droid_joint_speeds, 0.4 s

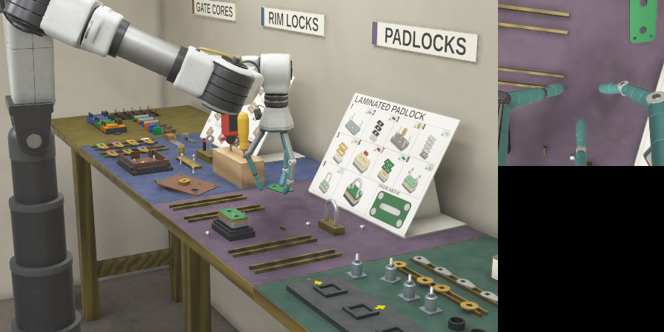R joints 63 22 -81 90 65 -89 84, 580 -31 57, -1 0 -100, 96 -29 -1, 61, tips 0 -37 200, 32 18 200, -32 19 200. Torso joints 496. Base. Camera -129 -1791 628, 33 91 -26, 94 -34 -1

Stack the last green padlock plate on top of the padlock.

[0.04, -0.63, 0.06, -0.80, -0.07, 0.04, 0.42, 0.65, 0.000, 0.000, 0.000, 0.000, 0.000, 0.000, 0.000, 0.000, 0.000, 0.000, 0.000, 0.000, 0.000]
